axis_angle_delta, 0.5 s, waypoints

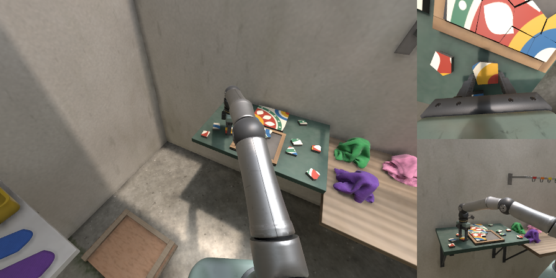R 756 76 26, 0 0 -100, -100 -1 0, 53. Camera 15 154 664, 72 4 -70, 5 -100 0

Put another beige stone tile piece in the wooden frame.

position: -0.6 -3.5 3.9; rotation: 0.00 0.00 1.00 19.7; gripper: 4.8
